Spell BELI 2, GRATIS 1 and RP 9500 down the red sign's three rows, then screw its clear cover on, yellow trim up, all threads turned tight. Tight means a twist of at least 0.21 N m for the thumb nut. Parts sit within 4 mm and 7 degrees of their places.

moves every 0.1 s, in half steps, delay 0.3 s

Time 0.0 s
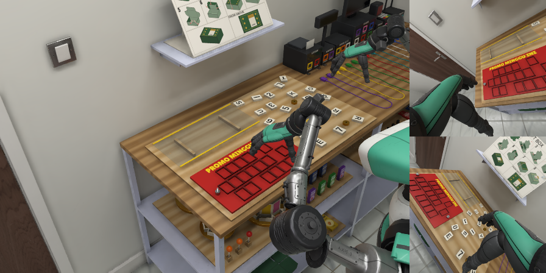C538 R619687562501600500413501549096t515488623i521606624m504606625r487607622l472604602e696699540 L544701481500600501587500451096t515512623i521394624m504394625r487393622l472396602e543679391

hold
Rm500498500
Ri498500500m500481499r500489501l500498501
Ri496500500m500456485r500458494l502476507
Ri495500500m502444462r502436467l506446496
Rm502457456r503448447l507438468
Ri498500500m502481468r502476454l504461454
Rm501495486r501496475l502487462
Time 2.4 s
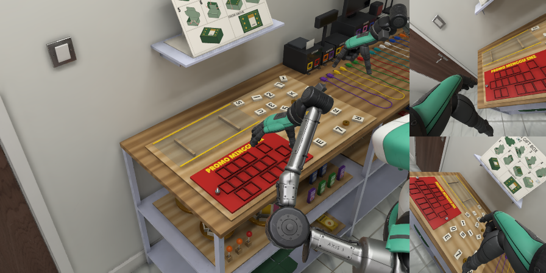C538 R619678562501600500413501549072t515488623i516605624m506544574r490540566l478539560e700687537 L544693481500600501587500451096t515512623i521394624m504394625r487393622l472396602e540692403

B518499485
B523498481
B527498478
B531497474
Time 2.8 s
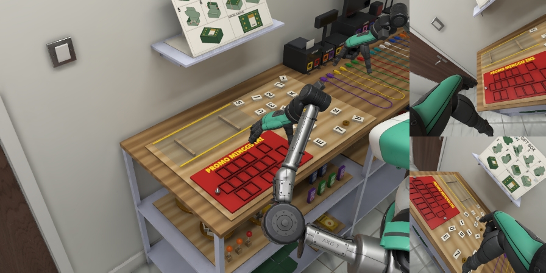C538 R619678565501600500414501552072t515488623i516605624m506544574r490540566l478539560e699687538 L542693487500600501586500449096t515512623i521394624m504394625r487393622l472396602e535692409

B534497471
B537497469
B539497468
B540497467
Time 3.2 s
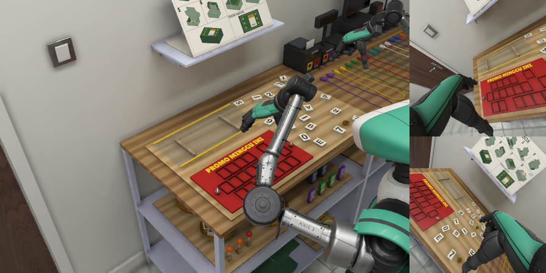C538 R620678574501600500419501558072t515488623i516605624m506544574r490540566l478539560e697687542 L537693502500600501582500442096t515512623i521394624m504394625r487393622l472396602e524692425

B540497467
B540497467
B539497468
B536497469
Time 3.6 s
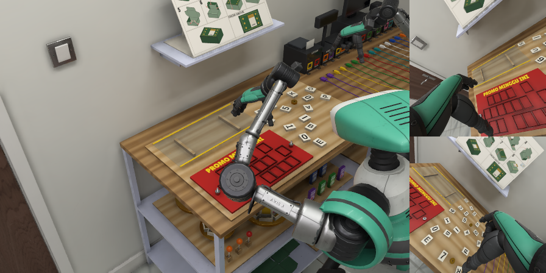C538 R621678585501600500424501565072t515488623i516605624m506544574r490540566l478539560e696687546 L531693521500600501576500435096t515512623i521394624m504394625r487393622l472396602e514692441

B533497472
B530498475
B527498478
B522498481
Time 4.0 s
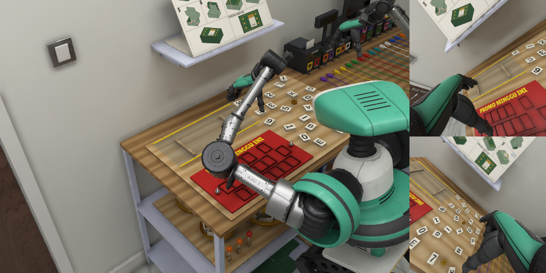C538 R623678598501600500431501572072t515488623i516605624m506544574r490540566l478539560e694687551 L528693543501600500569500428096t515512623i521394624m504394625r487393622l472396602e501692469

B517499486
B512500491
B507500495
hold
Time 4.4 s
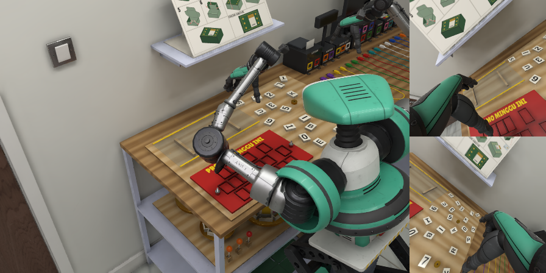C538 R625679606501600500435501576072t515488623i516605624m506544574r490540566l478539560e693687554 L527694556501600500565500424096t515512623i521394624m504394625r487393622l472396602e496692483

hold
hold
hold
hold
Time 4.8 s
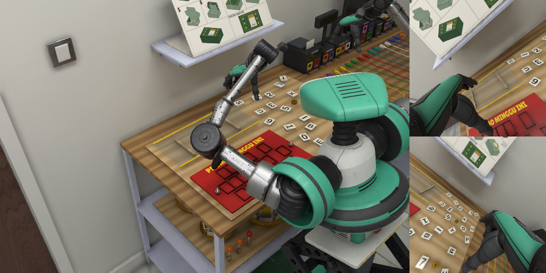C538 R626678606501600500436501577072t515488623i516605624m506544574r490540566l478539560e693687555 L527693558500600500564500423096t515512623i521394624m504394625r487393622l472396602e495692486

R501500502500496500500t500503501i500498501 L495500494
R503502501499488503500t500508501i499492501 L489500485e485494478
R504506503497478504500t500511501i499489501 L478500473e475488461
R503516505497470504500t500511501i500488501 L468504460e467486445
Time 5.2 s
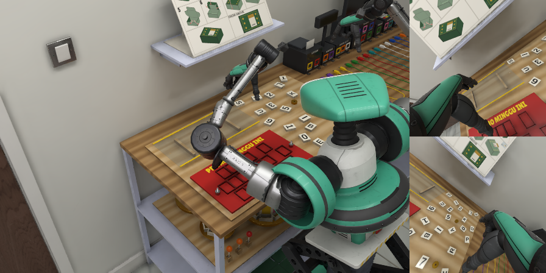C538 R626678606501600500436501577072t515488623i516605624m506544574r490540566l478539560e693687555 L527693558500600501564500423096t515512623i521394624m504394625r487393622l472396602e495692486

R504536509495458504500t500512500i500487500 L455510446e458486420
R505558511492448506500t500512500i500487500 L445516433e458482400
R507588514489442505500t500511500 L435526422498500501500e461482375
R507608514490438502500t500504500e462606537 L430534416e466500370
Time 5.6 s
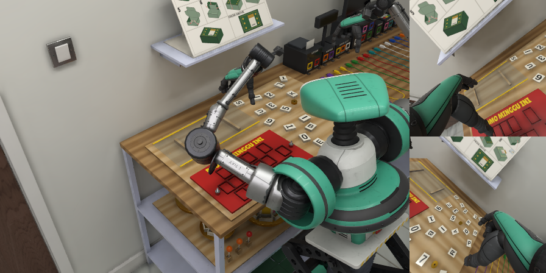C538 R627683607498600497420500560051t515501625i515590626m506544574r490540566l478539560e691695559 L520695549500600501564501423096t515512623i521394624m504394625r487393622l472396602e488689473

R504618514490438502500t500504500e481576511 L429542414e470530379
R503618512489442501500t500505500i501493500m500500499e503540492 L429544414e483542382
R505618511491444500500t499500500i500499500m501500500e512512488 L431548413e494544379
R505612511491446500500t500502500i500497500m501500500e510492493 L433550419
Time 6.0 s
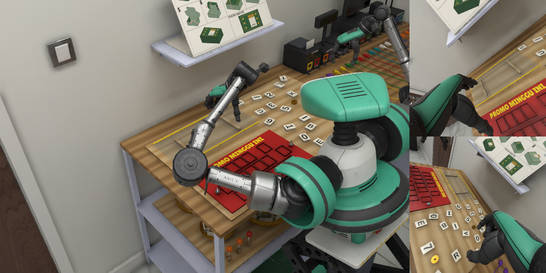C538 R628704610498599488402500519037t515511625i515581625m506544574r490540566l478539560e685715566 L506702532500600501564501423096t515512623i521394624m504394625r487393622l472396602e481690447

R505592511492454497500t500499500i500503500m500500501e506470499 L445540433
R502570510495462498500i500502500e509434500 L458532449
R504558509495466498500m499500500e508388494 L464526457
R504558509495466498500e485376505 L464528455499500498500
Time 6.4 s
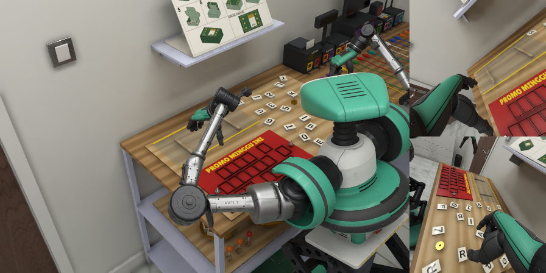C538 R629728612504598480402500480033t515513625i515578625m507544574r490540566l478539560e687715564 L492712515500600501564501423096t515512623i521394624m504394625r487393622l472396602e481699423

R502556510496462497500e458400519 L454532444
R498556510496456497500 L445538433
R497548508494458496500 L438538423498500501500
R499540507494464496500 L432538417
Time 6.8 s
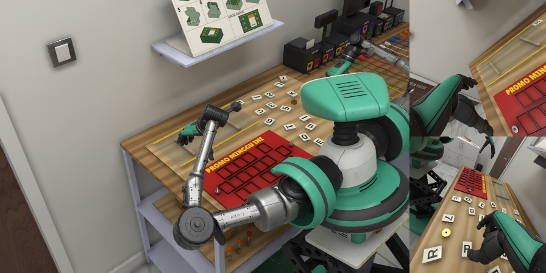C538 R630740613512597478411501455034t515513625i515580625m506544574r490540566l478539560e684692566 L484718505501600501564500423096t515512623i521394624m504394625r487393622l472396602e487702408

R500530504496474497500 L433532419
R501522502499484498500 L439522427
R503512501 L452514439
L462508452
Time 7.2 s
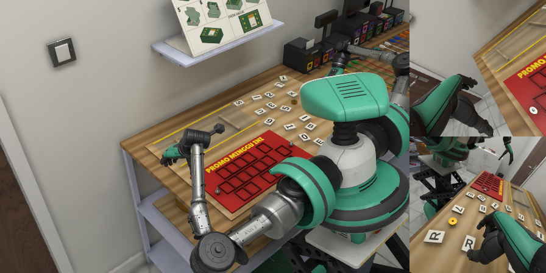C538 R630749615520596478426500433034t515513625i515580625m506544574r490540566l478539560e672686573 L469727488500600500564500423096t515512623i521394624m504394625r487393622l472396602e499704390

R500502500 L471502467
L482500480
R500500500 L490500489
L497500495
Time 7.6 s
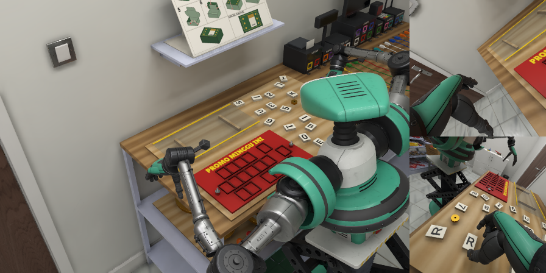C538 R631751615521595479428500431034t515513625i515580625m506544574r490540566l478539560e671686573 L461729477500600500564500423096t515512623i521394624m504394625r487393622l472396602e506704383

hold
hold
hold
R504504498
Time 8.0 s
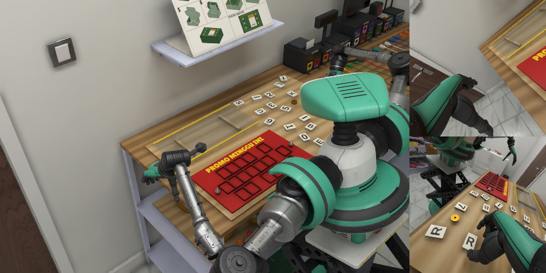C538 R631751615521595479428500431034t515513625i515580625m506544574r490540566l478539560e671686573 L459729475500600500564500423096t515512623i521394624m504394625r487393622l472396602e507704383

R507512497
R507522497500498500500
R506530499
R502532499
R500526500t500503500i500497500
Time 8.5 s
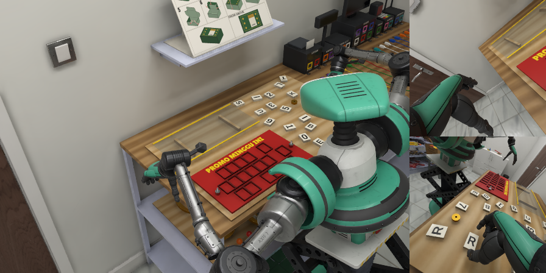C538 R632754615521596479428500431034t515513625i515580625m506544574r490540566l478539560e672687573 L459729475500600500564500423096t515512623i521394624m504394625r487393622l472396602e507704383

R500516500t500505500i500495500
R500508500
R500504500t500505500i500495500
Rt500504500i500495500
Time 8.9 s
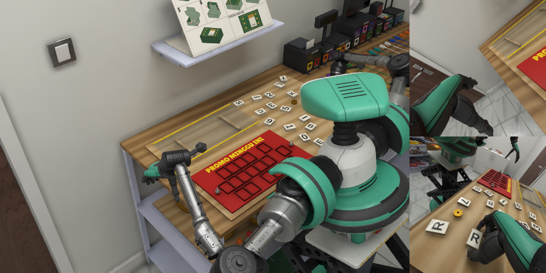C538 R632759615521595479428500430031t515515625i515578625m506544574r490540566l478539560e671689574 L459729476500600500564500423096t515512623i521394624m504394625r487393622l472396602e507704383

Rt500504500
Rt500503500i500498500
Rt500508499i500493499m500500498r500501498l501500498
Rt501514497i501488497m501500497r500500497e490488502
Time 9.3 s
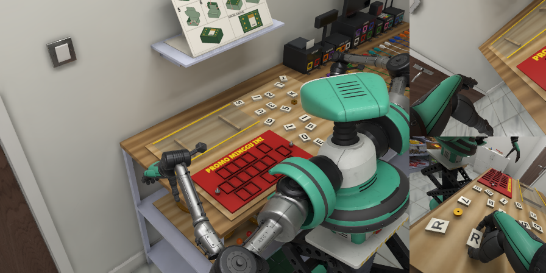C538 R632760615521595479428500430026t515518625i515574626m506544574r490540566l478539560e671689574 L459729476500600500564500423096t515512623i521394624m504394625r487393622l472396602e507704383

Rt501515497i502487497r500500497l501500497e483476501
Rt501517497i502485497m500500497r500500497
Rt500513498i501489499m500500497r500500497l501500497e492490502
Rt500508499i500493499m500500497r500500497
Rt500507499m500500497r500500497l500500498
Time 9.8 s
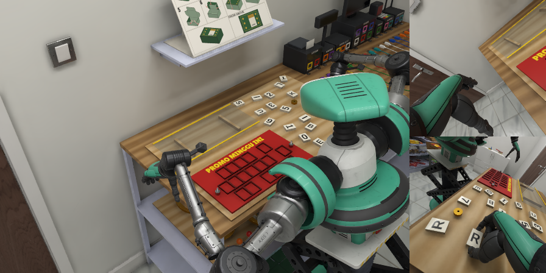C538 R632760615521595479428501430024t515519624i516573625m507544571r490540563l479539557e669686574 L459729476500600500564500423096t515512623i521394624m504394625r487393622l472396602e507704383

Ri500493499m500500497l500501498
Rm500500497r500501498
Rm500501498
R500494500r500502499l500501499
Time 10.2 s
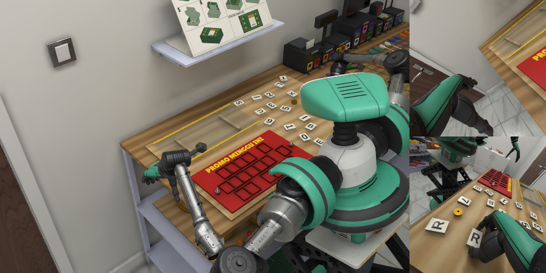C538 R632760615521595479428500430025t515519624i515574625m506544568r490540560l479539554e668685575 L459729476500600500564500423096t515512623i521394624m504394625r487393622l472396602e507704383

R500486500
R500468500e516504492
R501452497
R499432494498504501500
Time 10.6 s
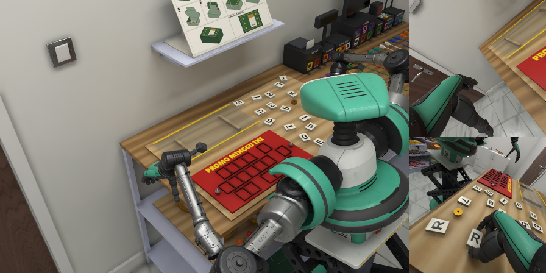C538 R632759615521595479428500430025t515519624i515574625m506545565r490541558l479541553e668685574 L459729476500600500564500423096t515512623i521394624m504394625r487393622l472396602e507704383

R495416489498506501500
R486400480498510501500i501492499
R481390469497516499500t500509499i501490499e525474473
R468402451491526500500t501510498i502489498m500500499r499501499l500501499e532482470
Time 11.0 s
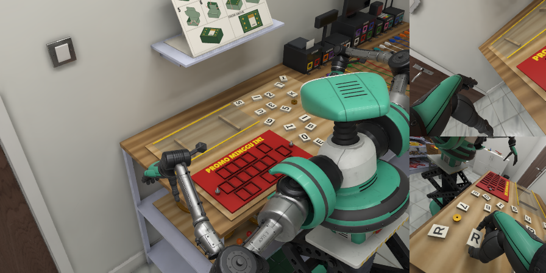C538 R632747614520596478427500432025t515519624i515574625m506545565r490542558l479541553e673684571 L459729476500600500564500423096t515512623i521394624m504394625r487393622l472396602e507704383

R455426433483536501500t501512498i502488498m500500498r499501498e542500467
R443460421470544501500e551542476
R435488413458550500500t501513498l500500499e555588485
R430502416448548498500e542592491
